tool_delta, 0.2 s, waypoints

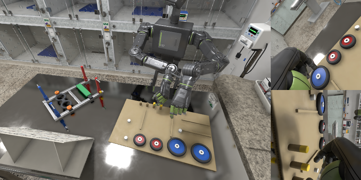R 132 656 587, -68 72 -13, 19 0 -98, 22, tips 15 20 124, 15 72 125, 6 43 74, -10 40 66, -21 39 60. L 202 562 430, 1 100 -8, 49 7 87, 32, tips 15 -14 124, 15 -79 125, 7 -43 74, -10 -40 66, -22 -39 60. Base. Camera 725, 1 69 73, 100 -1 0

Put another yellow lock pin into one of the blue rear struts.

R513500512500501500491t500504500i500492500m500500500r500500500l500500500 L500501500500500500501t500499500i500500500m500499499r500500499l500500500 B500500500
